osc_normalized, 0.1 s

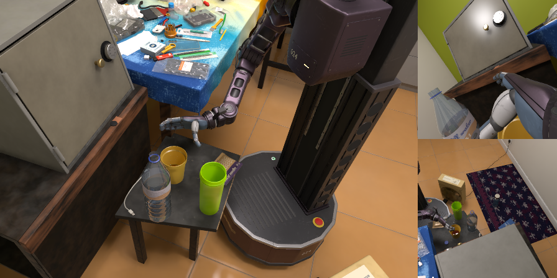R 451 -91 238, 75 61 -24, 65 -75 13, 81, tips 13 -31 89, 18 110 90, 3 110 91, -11 111 88, -25 104 72. Camera 698 609 1041, -31 -60 -73, -92 39 6

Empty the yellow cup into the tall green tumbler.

[0.002, -0.025, -0.091, 0.020, 0.054, -0.065, -1.00, 0.000, 0.000, 0.000, 0.000, 0.000, 0.000, 0.000, 0.000, 0.000, 0.000, 0.000, 0.000, 0.000, 0.000, 0.000]
